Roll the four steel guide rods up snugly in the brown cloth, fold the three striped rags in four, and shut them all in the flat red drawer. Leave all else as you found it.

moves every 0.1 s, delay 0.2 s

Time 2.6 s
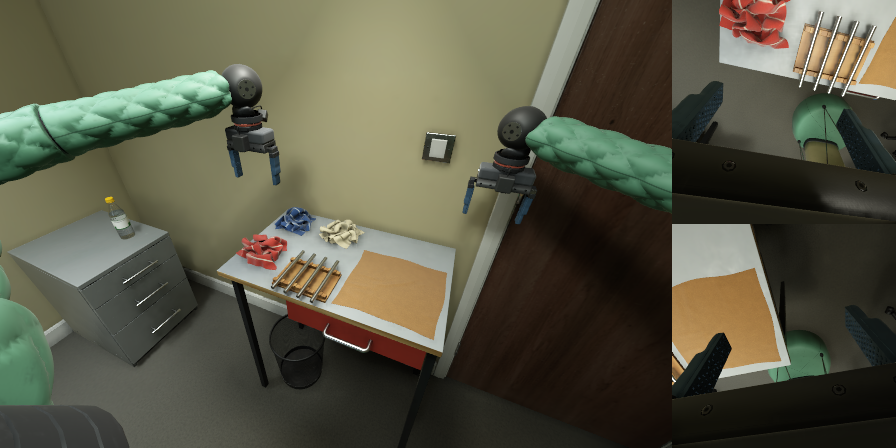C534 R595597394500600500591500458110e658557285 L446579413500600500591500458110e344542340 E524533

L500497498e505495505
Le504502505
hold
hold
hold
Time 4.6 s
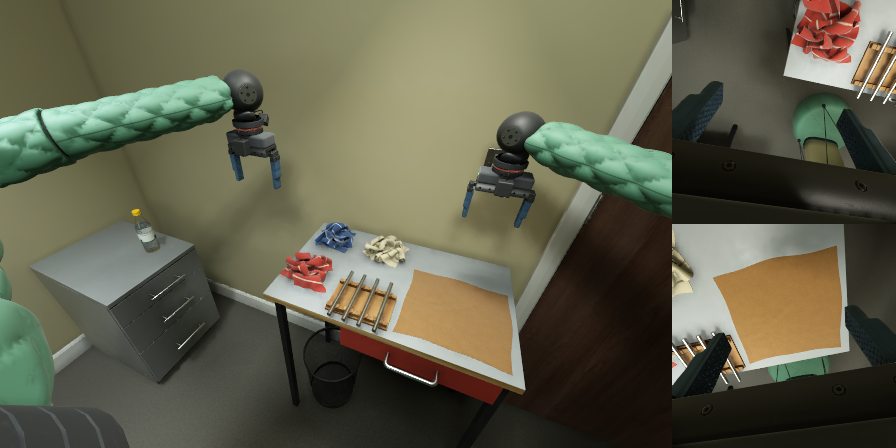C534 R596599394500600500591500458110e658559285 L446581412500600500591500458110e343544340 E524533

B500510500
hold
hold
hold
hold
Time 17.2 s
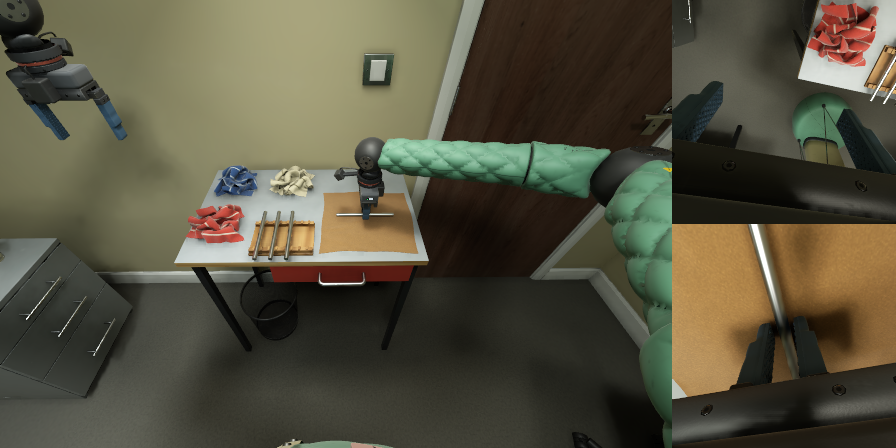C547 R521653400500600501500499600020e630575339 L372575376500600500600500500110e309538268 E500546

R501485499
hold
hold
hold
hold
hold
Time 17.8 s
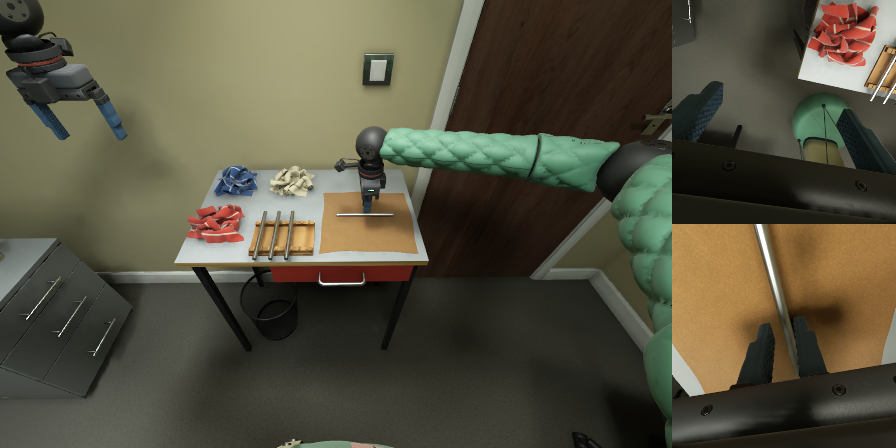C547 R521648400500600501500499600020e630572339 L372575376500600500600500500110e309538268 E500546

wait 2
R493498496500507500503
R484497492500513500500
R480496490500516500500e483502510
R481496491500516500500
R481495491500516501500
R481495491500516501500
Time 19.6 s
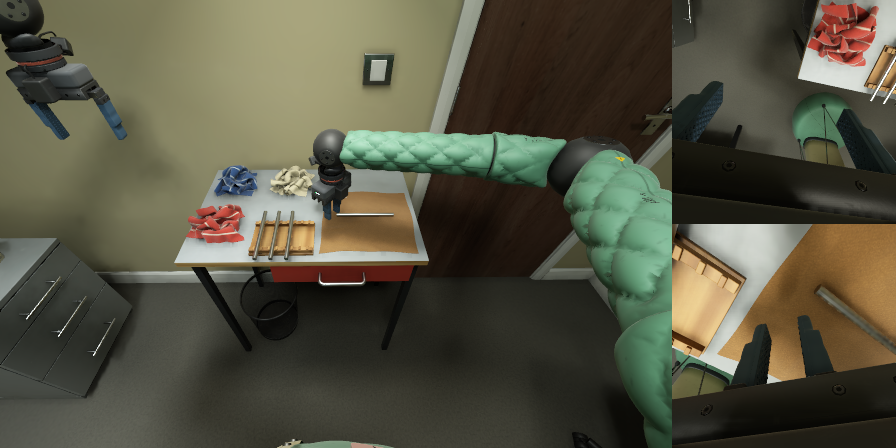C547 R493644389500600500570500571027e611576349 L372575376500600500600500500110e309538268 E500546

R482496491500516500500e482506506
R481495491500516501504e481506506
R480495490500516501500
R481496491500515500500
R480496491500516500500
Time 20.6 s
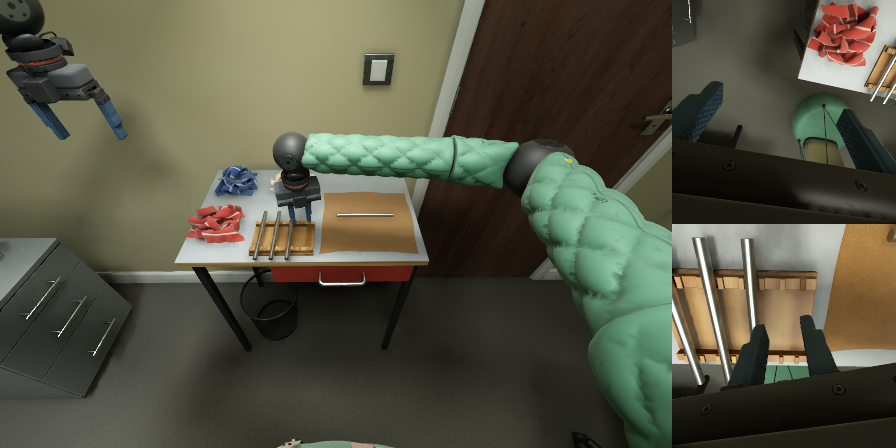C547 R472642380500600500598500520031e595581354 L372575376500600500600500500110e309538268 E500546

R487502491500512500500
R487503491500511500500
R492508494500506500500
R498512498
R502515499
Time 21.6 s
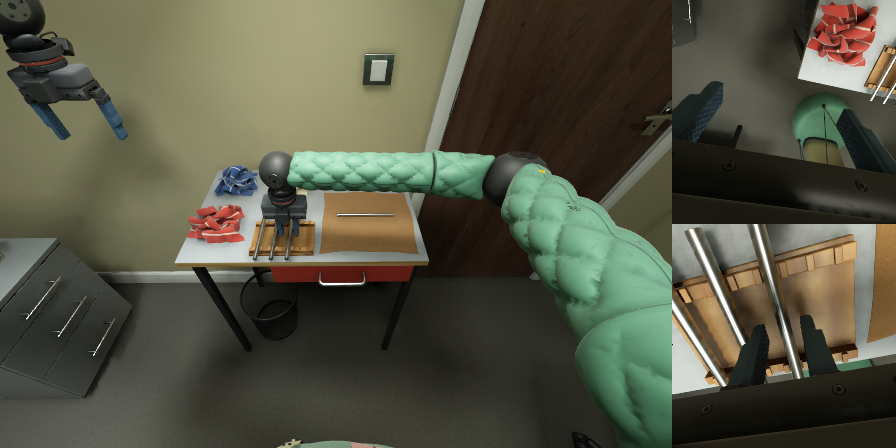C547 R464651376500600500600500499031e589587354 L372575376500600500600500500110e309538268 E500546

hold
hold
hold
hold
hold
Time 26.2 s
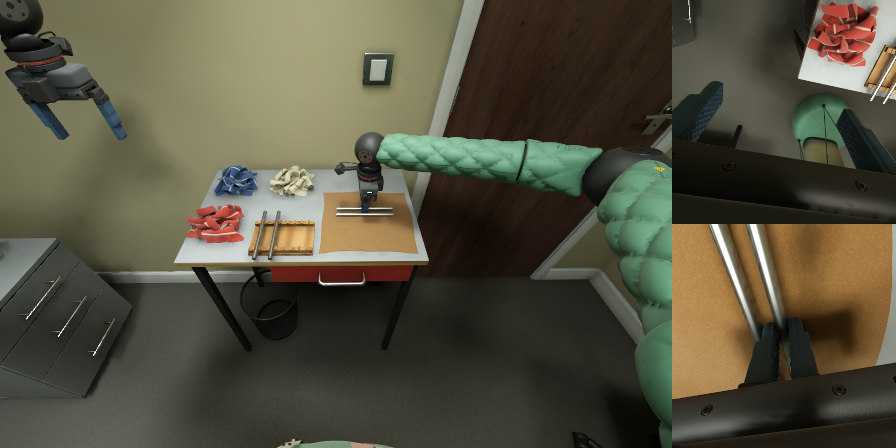C547 R521655407500600500500500600011e627576341 L372575376500600500600500500110e309538268 E500546

hold
hold
R501498499500500500507
hold
R501499499500500500510
R500499499500500500507
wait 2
R501495499
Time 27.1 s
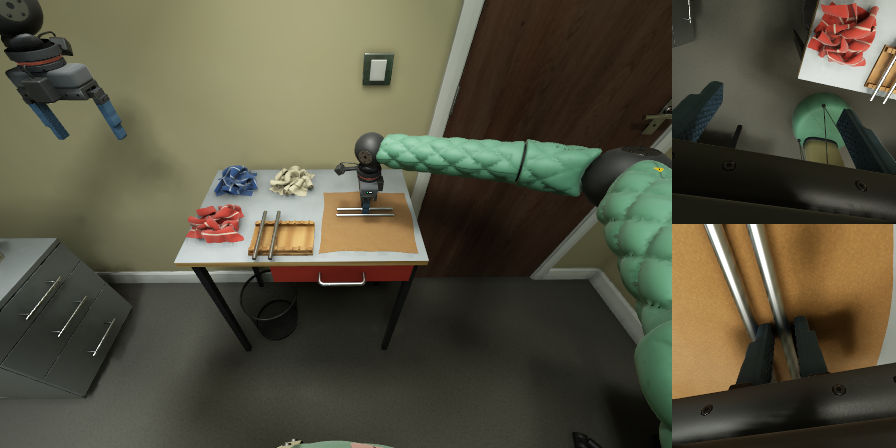C547 R521655407500600500500500600018e627576341 L372575376500600500600500500110e309538268 E500546

R502487500
R502481500e497492503
R501481499e497491503
R500485499
R501492499
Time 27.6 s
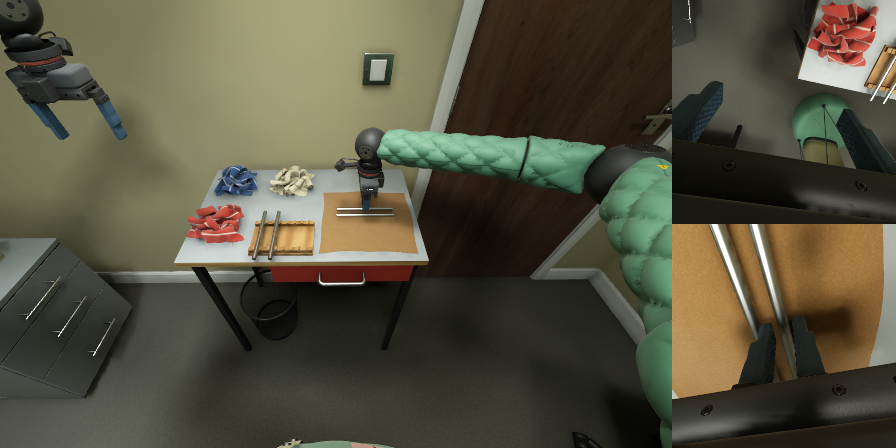C547 R521651407500600500500500600018e628573341 L372575376500600500600500500110e309538268 E500546

hold
hold
hold
R490497494501507501500
R480496490501513501503
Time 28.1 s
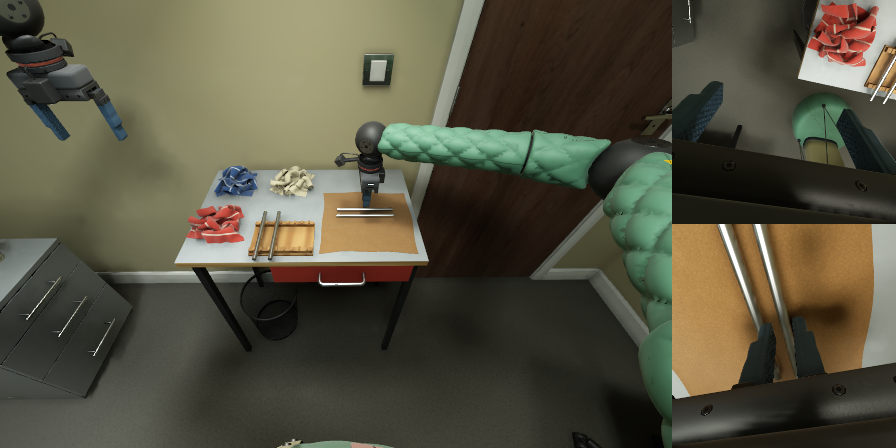C547 R521648407500600500500500600018e628572341 L372575376500600500600500500110e309538268 E500546

R475496487500516500500
R475496488500516500500
R476496488500516500500
R476496488500516500500e480503510
R476496488500516500500e479503510
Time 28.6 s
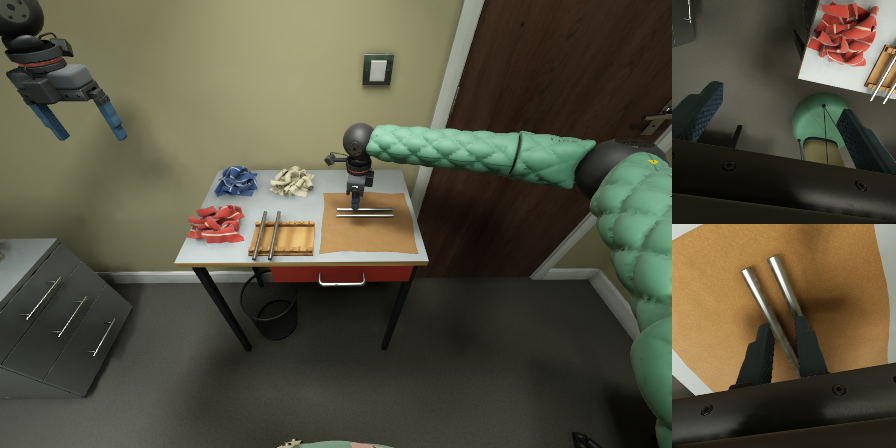C547 R510647402500600501524500597021e621575344 L372575376500600500600500500110e309538268 E500546

R475495488500516501503e478505510
R476496488500516501500e479505509
R477496489500516500500e478505509
R476495488500516500500
R476496488500516500503
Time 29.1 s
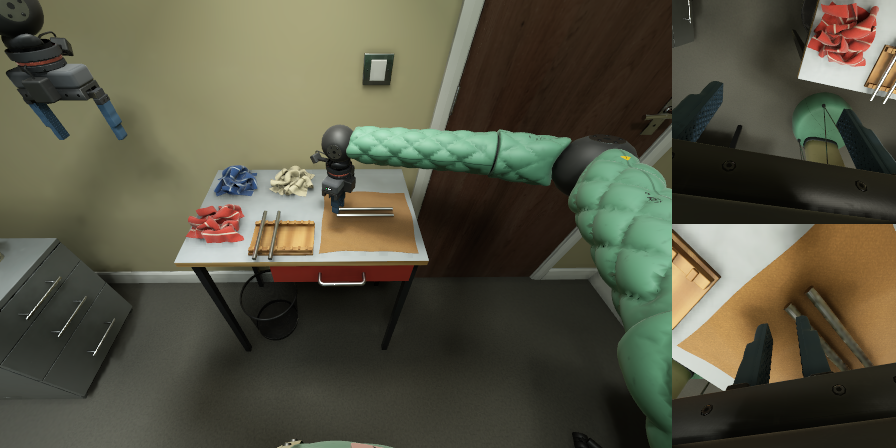C547 R498645397500600500549500587024e615574348 L372575376500600500600500500110e309538268 E500546

R476496488500516500500
R476496488500516501500
R476496488500515501500
R477496488500515500500
R476496487500516500500
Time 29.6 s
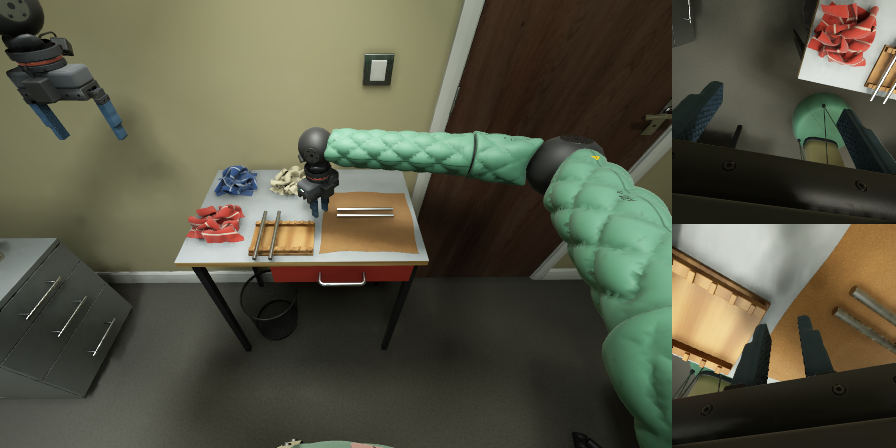C547 R484644390499600500575500567027e603578352 L372575376500600500600500500110e309538268 E500546

R476496488500516500503e475504507
R476496488500516500500e474502507
R476495488500516501505
R477495488500515501500
R478497489500515500500
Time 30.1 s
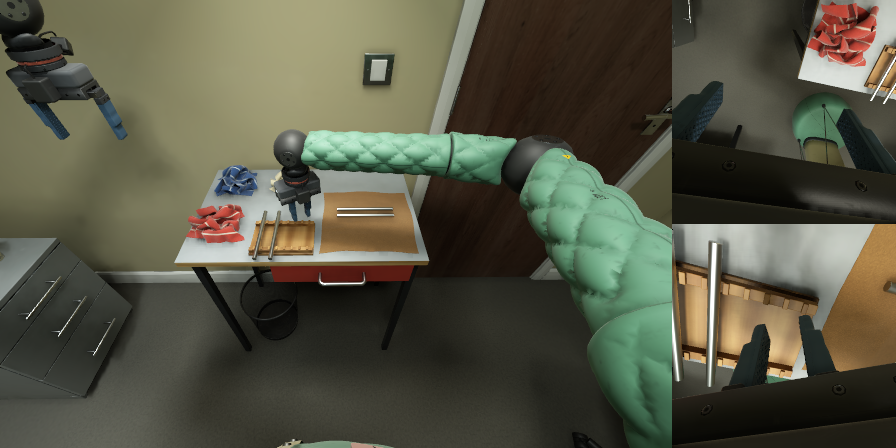C547 R470642384500600500591500541032e592579355 L372575376500600500600500500110e309538268 E500546

R481499490500514500500
R485501491500513500500
R487502491500512500500
R488502491500512501500
R487502491500512501500
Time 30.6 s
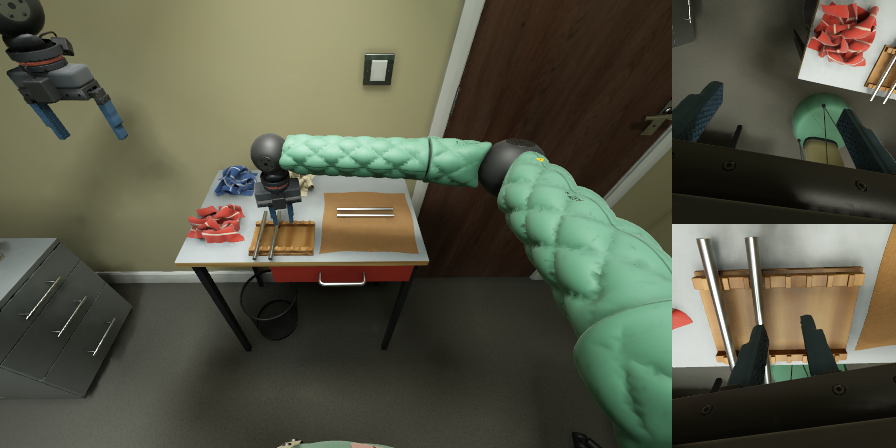C547 R460642380500600500599500516032e583582357 L373575376500600500600500500110e309538268 E500546

R489503492500511500500
R493508494
R498513497501502500500e491506500
R501515499
R501513500
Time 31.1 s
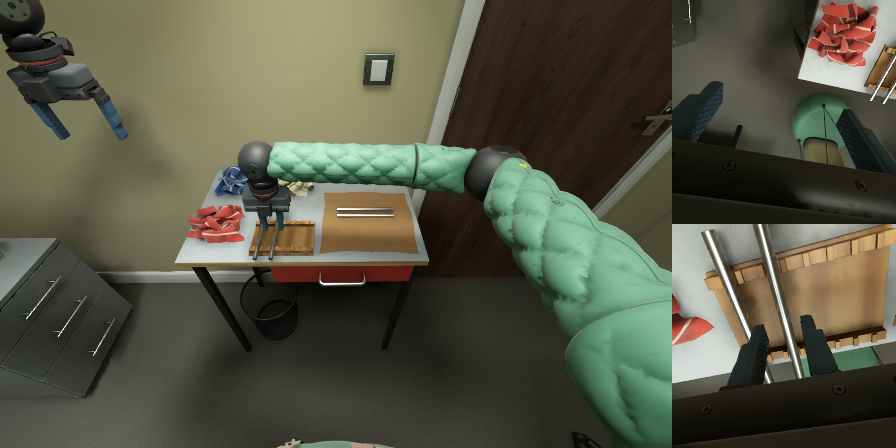C547 R454646376500600500600500499032e579586357 L373575376500600500600500500110e310538268 E500546

R501508499
hold
hold
R501498499500500500468
hold
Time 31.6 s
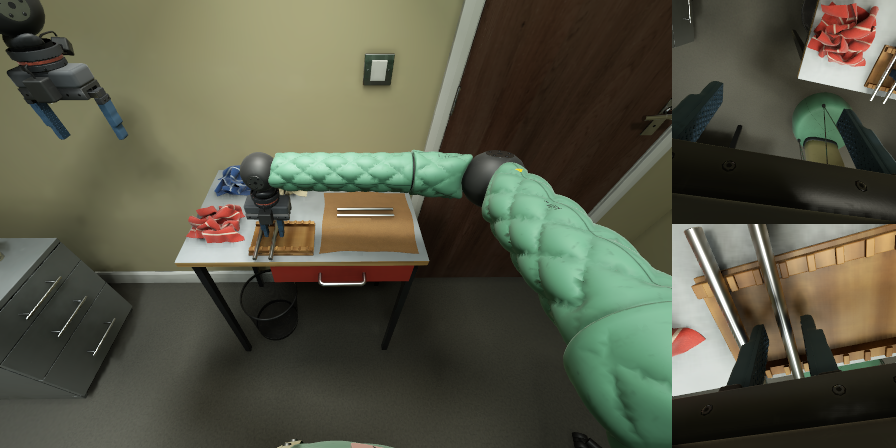C547 R454651376500600501600500499032e579587356 L373575376500600500600500500110e309538268 E500546

hold
hold
hold
hold
R502491500
R503483500
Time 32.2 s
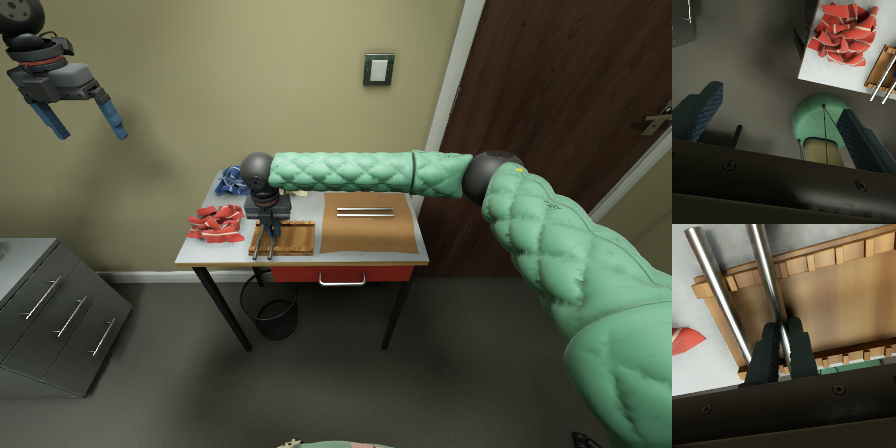C547 R454651376500600501600500499011e579587356 L373575376500600500600500500110e310538268 E500546

R503478500
R505479501500499500500
R513486506500493500500
R522494511500487500500
R527499513500485500500
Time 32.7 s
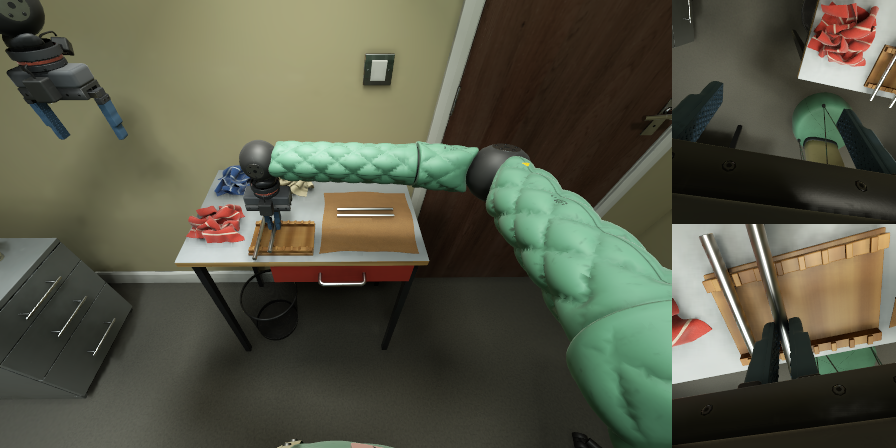C547 R457643378500600501600500503011e582583357 L373575376500600500600500500110e310538268 E500546

R527499513500485500500e516494498
R526499513500484500500
R526498513500484500500
R527499513500484500500
R527499513500484500500
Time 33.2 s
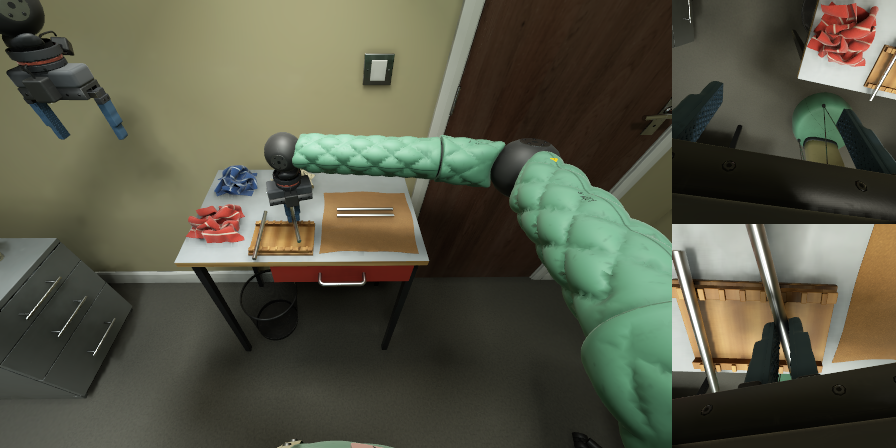C547 R470643385500600500595500532011e593580355 L372575376500600500600500500110e309538268 E500546

R527499513500485500500
R527498513500485500500
R526498513500484500500e514495496
R526499513500484500500e511495497
R526499512500485500500e512497496
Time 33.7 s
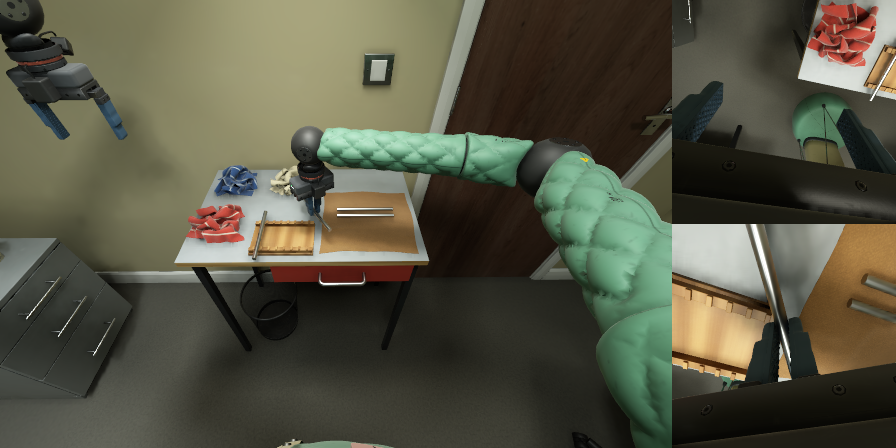C547 R484644393499600500581500558011e604578351 L372575376500600500600500500110e309538268 E500546

R527499513500484500500e511499496
R526498513500484500500e511498496
R527498513500484500500e510499496
R526498513501485500500e510498496
R527499514501485500500e510496496
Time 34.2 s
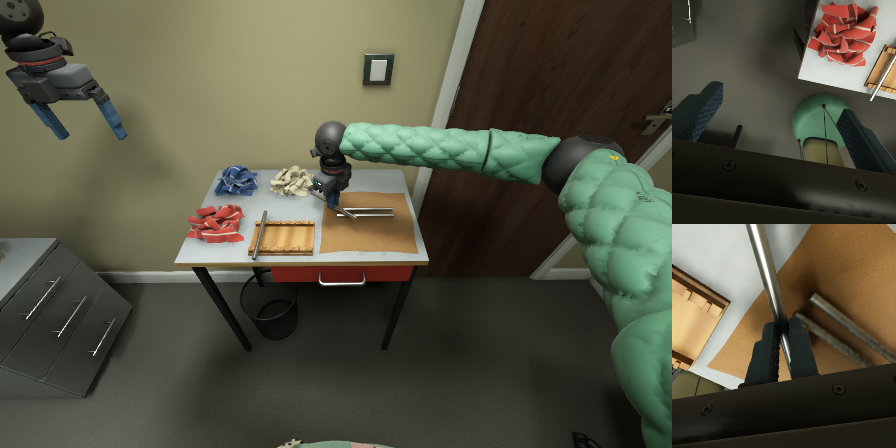C547 R498644400500600499560501580011e613575348 L372575376500600500600500500110e309538268 E500546

R526499513500485500500
R527498512500484500500
R527499513500484500500
R525500512500485500500
R519503509500486500500
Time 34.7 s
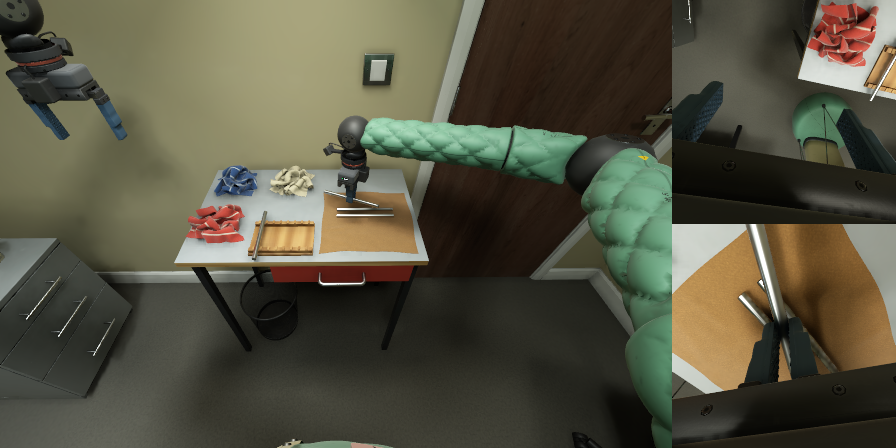C547 R512644408499600500534501594011e621573345 L372575376500600500600500500110e309538268 E500546

R513507505501487500500
R509509504501488500500
R509509504500488500500
R509508504500488500500
R509508503500489500500
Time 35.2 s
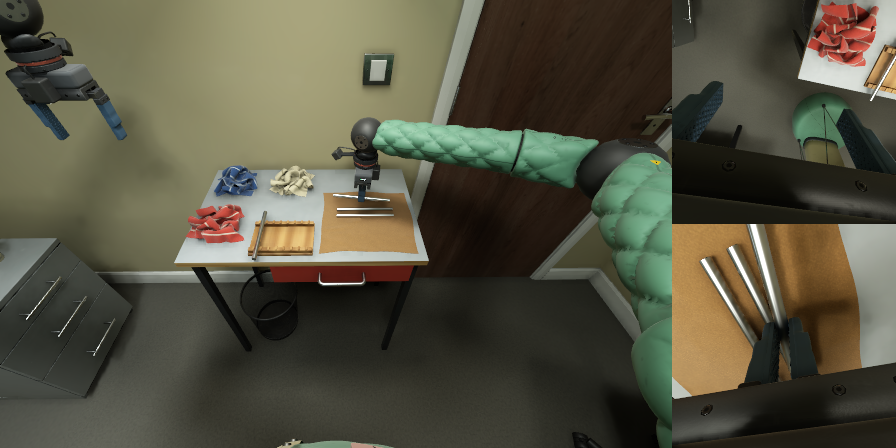C547 R519649412500600500510500599011e624574343 L372575376500600500600500500110e309538268 E500546

R506508501e495504502
R503508500500498500500e493505503
R501507499e493505503
R500507498
R500503497
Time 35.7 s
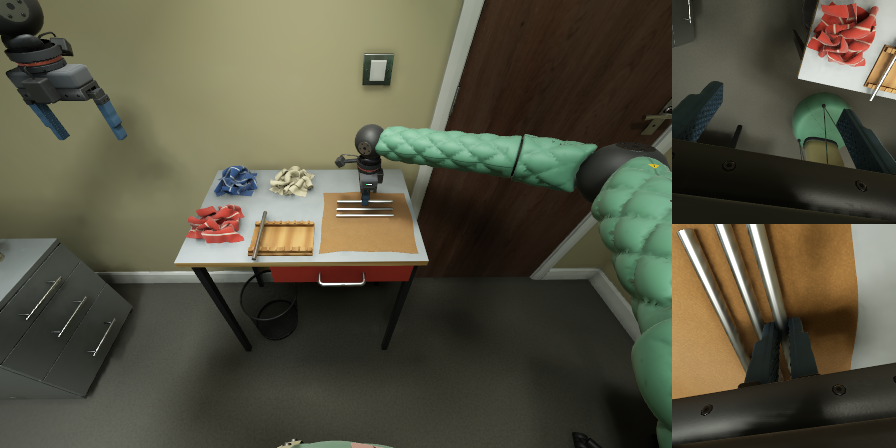C547 R521654413500600499500501600011e625576342 L372575376500600500600500500110e309538268 E500546

R501501495
R502499494
R501499493
R501499493
R500499494
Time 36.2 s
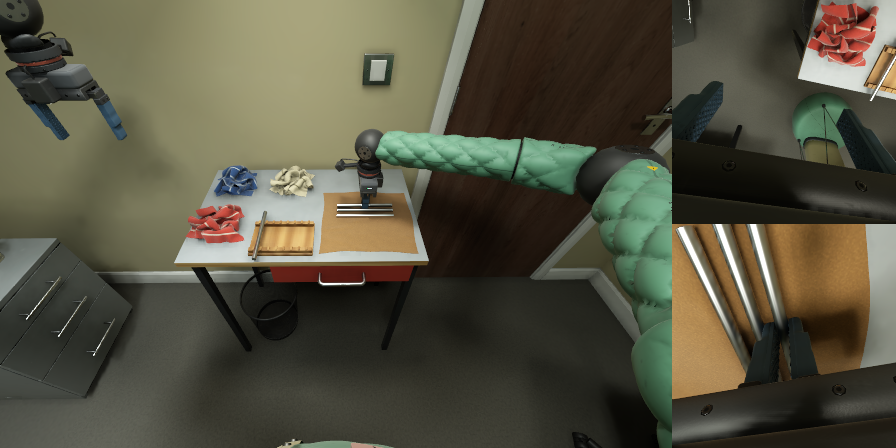C547 R521656411500600499500501600011e625576342 L372575376500600500600500500110e309538268 E500546

R501499496
hold
R501498499
hold
hold
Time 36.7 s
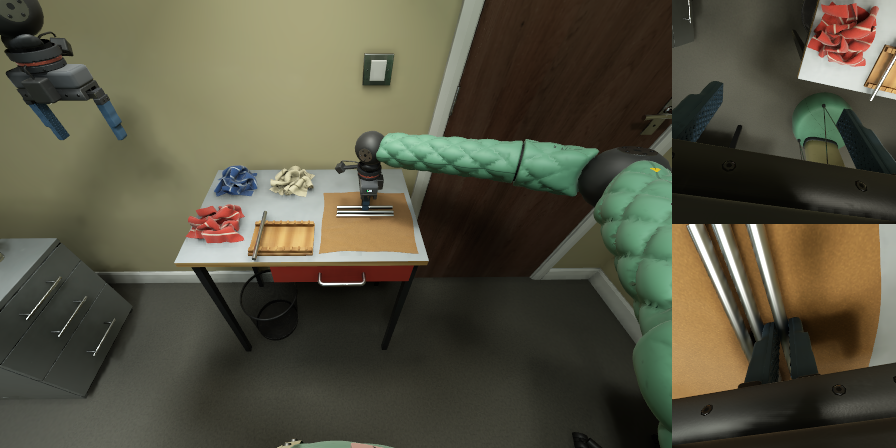C547 R521656409500600499500501600011e626577341 L372575376500600500600500500110e309538268 E500546

R501498499500500500507
hold
R501499499500500500510
R501499499501500500507
R500495499
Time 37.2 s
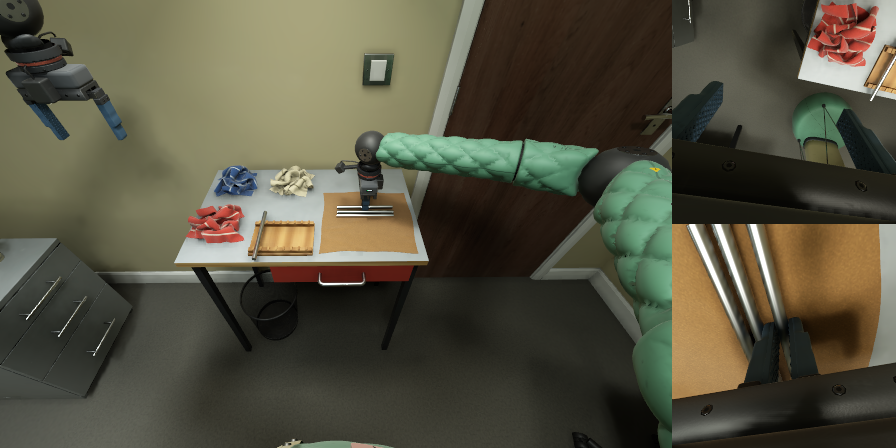C547 R521656409500600499500501600021e626577341 L372575376500600500600500500110e309538268 E500546

R500488499
R500482500
R501479500
R501482500
R501491499
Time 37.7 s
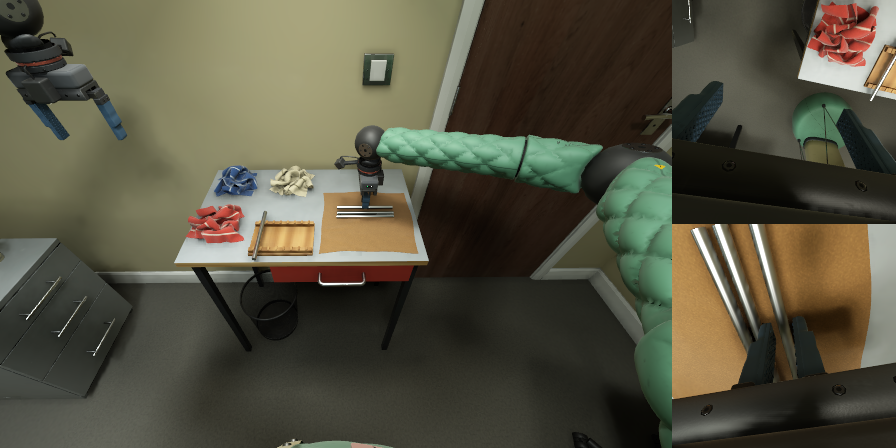C547 R521650409500600500500500600019e627574341 L372575376500600500600500500110e309538268 E500546

hold
hold
hold
R488497494500507500500e487502507
R476496489500513500503e480502511
R471495487500515500500e477504512
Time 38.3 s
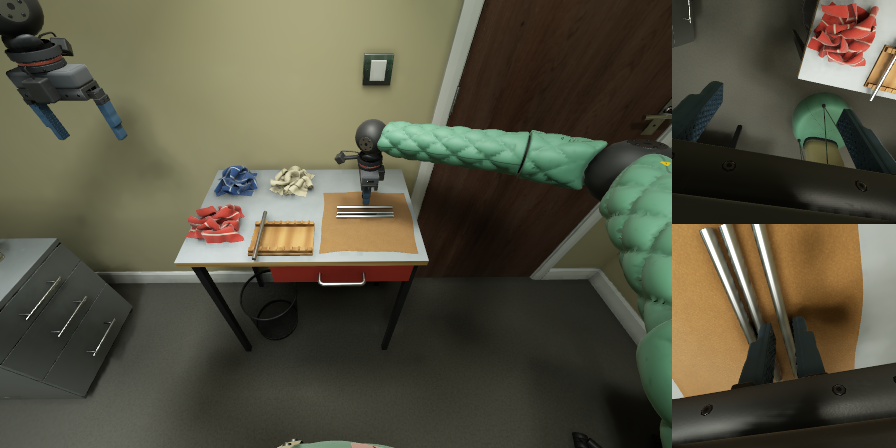C547 R521648409500600500502500600019e626573342 L372575376500600500600500500110e309538268 E500546

R472496487500516500500e477507511
R472496487500516500500e476507511
R472496487500516501500e478505510
R471496486500516501500
R471496486500516500503
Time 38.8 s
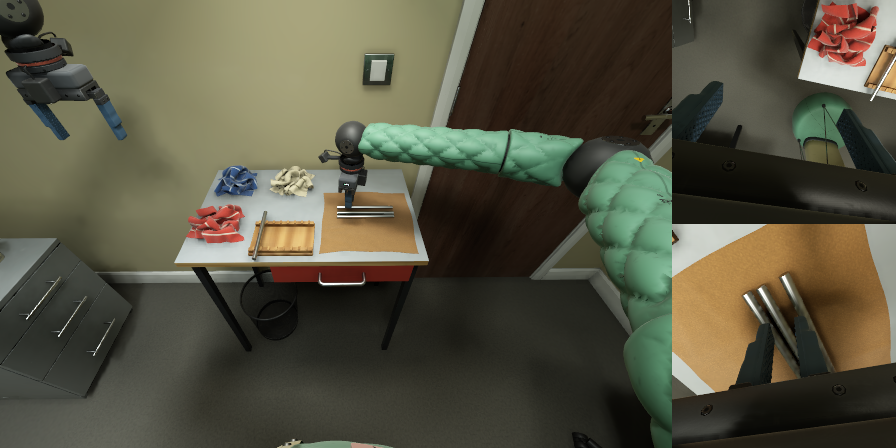C547 R505646403500600500530500595022e617574347 L372575376500600500600500500110e309538268 E500546

R472496487500515500500
R472495488500516500500
R472495487500516500500
R471496487500516500500e473504509
R472496487500516500500
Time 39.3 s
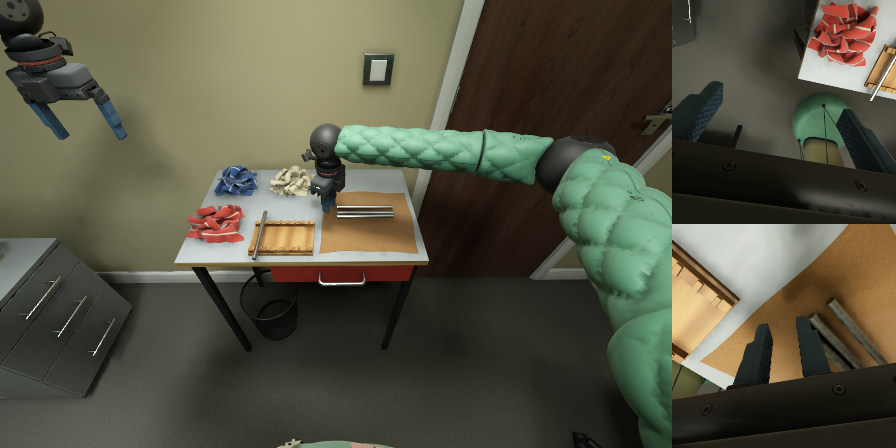C547 R489645397500600500557500582025e606577351 L372575376500600500600500500110e309538268 E500546

R472495487500516500504
R472496487500515500500
R471496487500515500505
R471496487500516501500
R472496486500516501506e472504506
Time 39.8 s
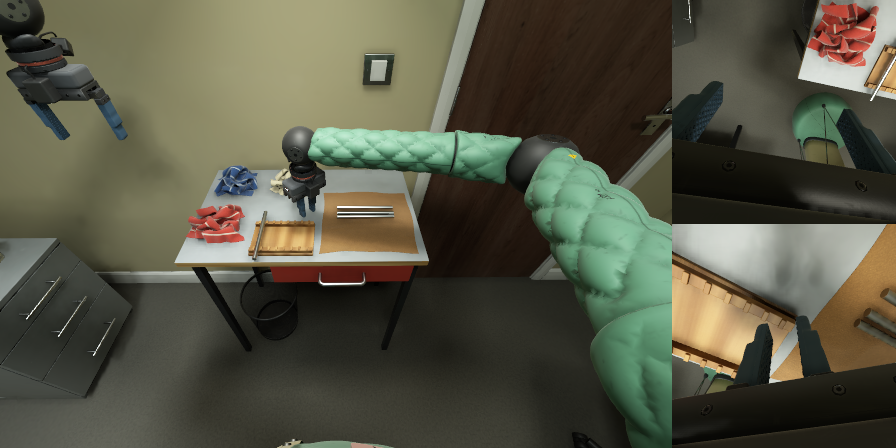C547 R474643390500600500578500562025e593579355 L372575376500600500600500500110e309538268 E500546

R472496486500516500500
R472495487500516500500
R472496487500515500500
R473496487500515500500
R479498489500514500500
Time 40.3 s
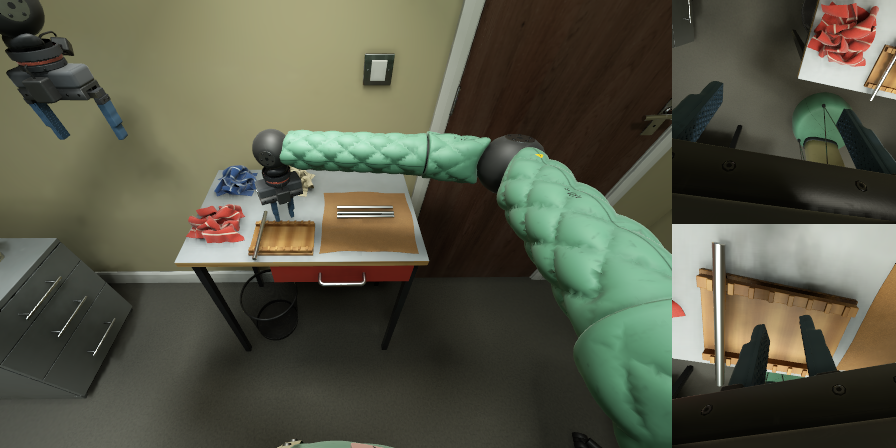C547 R458642384500600499593500536031e580580357 L372575376500600500600500500110e309538268 E500546

R484501490500513500500
R487502491500512500500
R488502491501512501500
R488502492501512501500e485506500
R488503492500511500500e483505500
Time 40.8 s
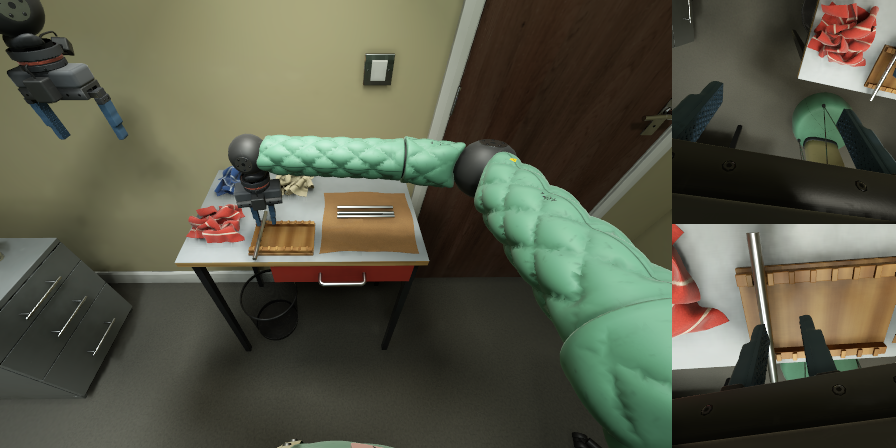C547 R448642378500600499599500512031e572583358 L373575376500600500600500500110e310538268 E500546

R492507494500507500500
R498513497
R502515499
R502514500
R501509499
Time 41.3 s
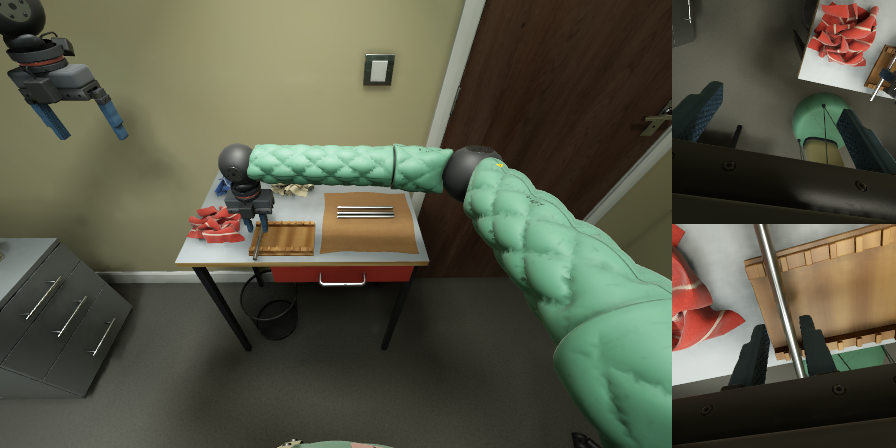C547 R443648376500600500600500499031e569587357 L373575376500600500600500500110e310538268 E500546

hold
hold
R501498499500500500470
hold
hold
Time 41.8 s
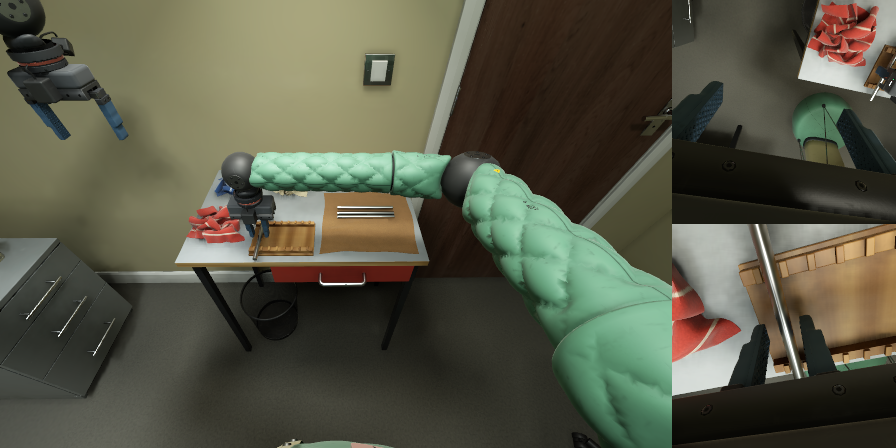C547 R443651376500600500600500499031e569588357 L373575376500600500600500500110e310538268 E500546

hold
hold
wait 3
R502490499
R503482500
R503478501
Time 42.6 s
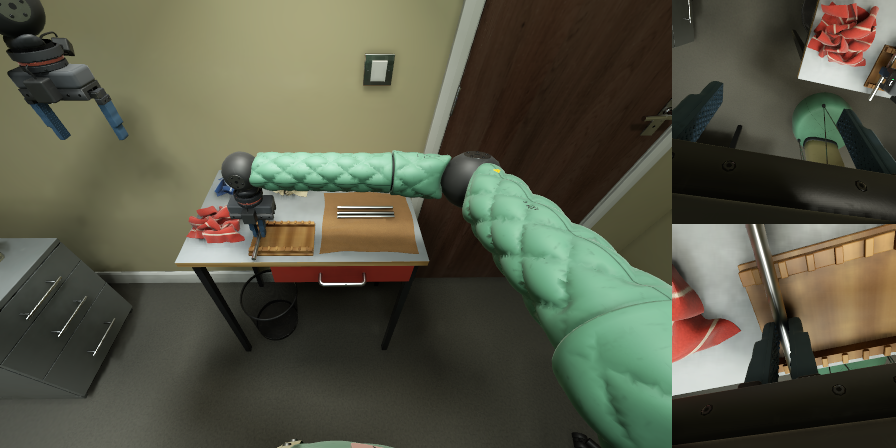C547 R444651376500600499600500499011e569588357 L373575376500600500600500500110e310538268 E500546

R505480501500499500500
R515487506500493500500e507490502
R526494512500487500500
R531498514500485500500
R531499514500484500500
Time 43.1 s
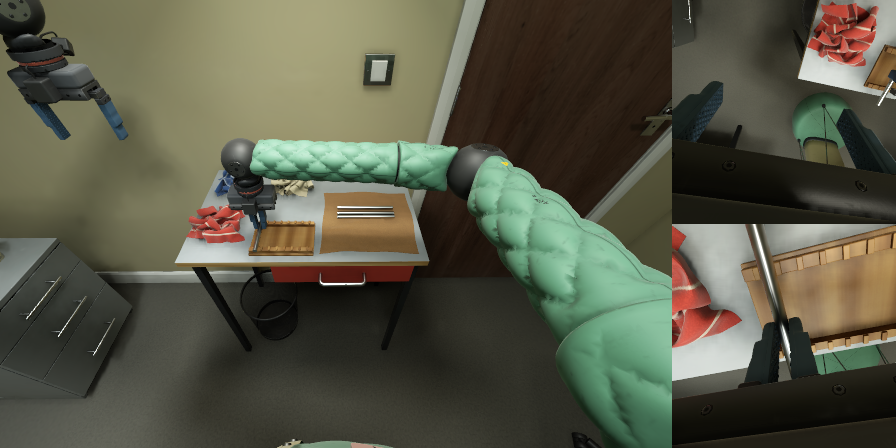C547 R448643379500600500600500506011e575582358 L373575376500600500600500500110e310538268 E500546

R531498515500484500500
R531498515500484500500
R531498515500484500500
R531499514500484500500e518495497
R531499514500485500500e517494497
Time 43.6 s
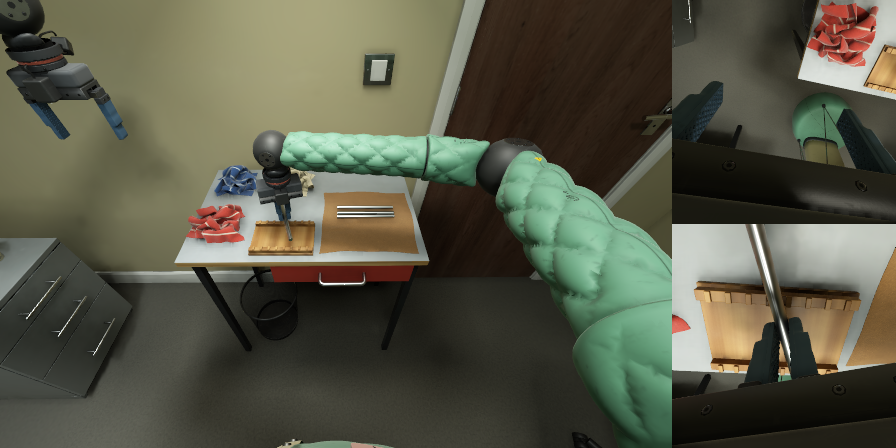C547 R464643387500600499594500535011e589580356 L373575376500600500600500500110e309538268 E500546

R531498514500485500500
R531499514501484500500
R530499514501484500500
R531498514500484500500
R531498514500484500500
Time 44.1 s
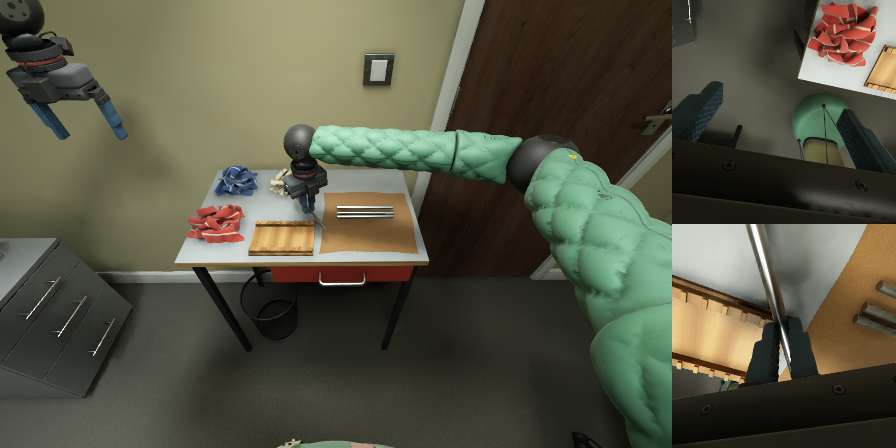C547 R480643395500600500579500561011e601577353 L372575376500600500600500500110e309538268 E500546

R530498514500485500500e515496495
R531499514500484500500e515495495
R531498514500484500500e514496495
R531499514500485500500
R531498515500485500500
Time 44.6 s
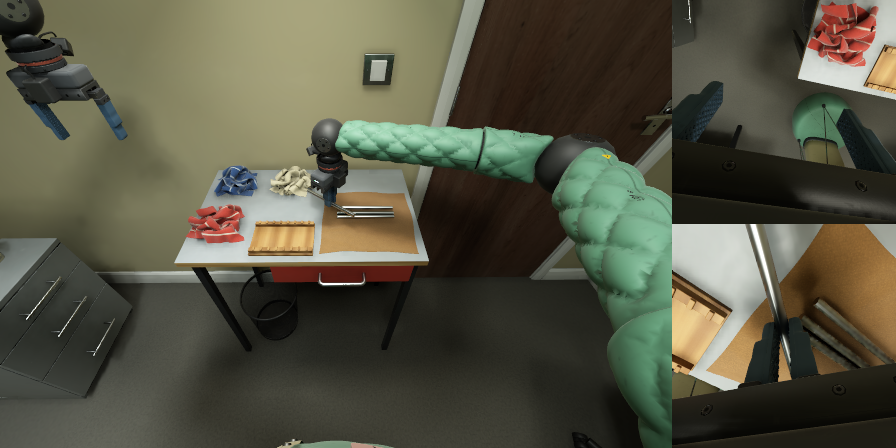C547 R497644403500600500557500582011e612574349 L372575376500600500600500500110e309538268 E500546

R531499514501484500500
R530499514501484500500
R530500514500485500500
R522503510500486500500
R514507506500487500500e499503500
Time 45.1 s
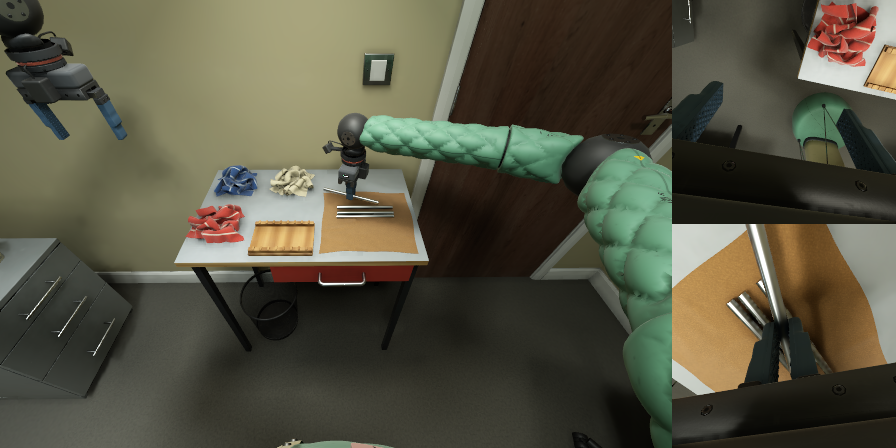C547 R513644411500600500531500595011e621573345 L372575376500600500600500500110e309538268 E500546

R509509504500488500500e496501502
R509508504501488500500e497504501
R509508504501488500500e496508501
R509509503500490500500e496507501
R506508502500494500500
